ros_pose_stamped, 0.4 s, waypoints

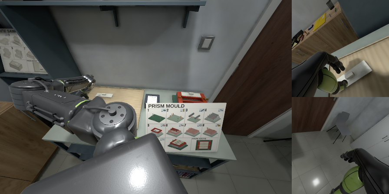R 328 -378 1211, 1 0 -100, 100 1 1, 96, tips 15 -12 123, 21 106 124, 4 106 125, -13 107 122, -28 104 102. L -163 726 899, -1 0 -100, 96 -28 -1, 24, tips 15 -28 125, 24 -67 126, 6 -66 126, -10 -40 66, -21 -39 60. Base. Head 66 43. Camera 52 76 1433, 30 67 -68, 91 -41 0
right_pose: {position: {x: 0.3284, y: -0.3785, z: 1.2111}, orientation: {x: 0.704, y: 0.710, z: 0.002, w: 0.001}}
right_gripper: {position: 0.0960}
right_thumb: {thumb_x: 0.0150, thumb_y: -0.0121, thumb_z: 0.1231}
right_index: {index_x: 0.0211, index_y: 0.1057, index_z: 0.1242}
right_middle: {middle_x: 0.0040, middle_y: 0.1063, middle_z: 0.1253}
right_ring: {ring_x: -0.0125, ring_y: 0.1067, ring_z: 0.1216}
right_little: {little_x: -0.0281, little_y: 0.1044, little_z: 0.1022}
left_pose: {position: {x: -0.1627, y: 0.7262, z: 0.8986}, orientation: {x: -0.798, y: -0.602, z: 0.002, w: 0.002}}
left_gripper: {position: 0.0240}
left_thumb: {thumb_x: 0.0149, thumb_y: -0.0275, thumb_z: 0.1248}
left_index: {index_x: 0.0237, index_y: -0.0666, index_z: 0.1256}
left_middle: {middle_x: 0.0063, middle_y: -0.0664, middle_z: 0.1258}
left_ring: {ring_x: -0.0097, ring_y: -0.0399, ring_z: 0.0665}
left_little: {little_x: -0.0214, little_y: -0.0393, little_z: 0.0597}
base: {forward: 0.0000, left: 0.0000, turn_left: 0.000}
head: {pan: 1.150, tilt: 0.752}

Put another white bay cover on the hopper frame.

right_pose: {position: {x: 0.3286, y: -0.3781, z: 1.2112}, orientation: {x: 0.704, y: 0.710, z: 0.001, w: 0.001}}
right_thumb: {thumb_x: 0.0149, thumb_y: -0.0120, thumb_z: 0.1231}
left_pose: {position: {x: -0.1822, y: 0.7265, z: 0.8748}, orientation: {x: -0.788, y: -0.616, z: 0.004, w: 0.006}}
left_gripper: {position: 0.0241}
left_thumb: {thumb_x: 0.0148, thumb_y: -0.0276, thumb_z: 0.1248}
left_index: {index_x: 0.0237, index_y: -0.0667, index_z: 0.1256}
left_middle: {middle_x: 0.0063, middle_y: -0.0663, middle_z: 0.1258}
left_little: {little_x: -0.0213, little_y: -0.0393, little_z: 0.0598}
